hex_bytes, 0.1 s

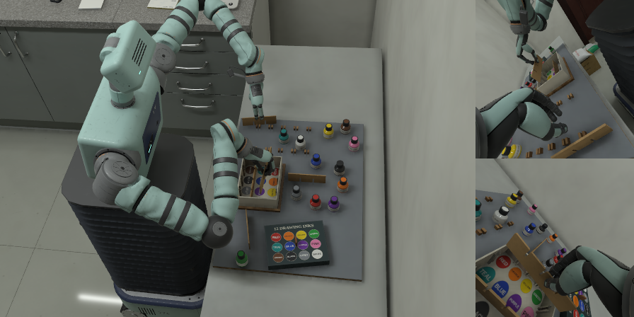R -35 1358 1017, 5 100 -6, 99 -6 -14, 0, tips 13 33 104, 17 44 105, 3 43 105. L -55 1387 1284, 1 100 -1, -19 1 98, 14, tips 13 -26 105, 18 -53 106, 3 -53 106. Base. Camera 1482, -7 78 62, 100 9 0

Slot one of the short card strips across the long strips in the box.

800800800800800800FFF8008008008008008008008008007EF8638097F97FA891D38800800800800800800800800800800800800
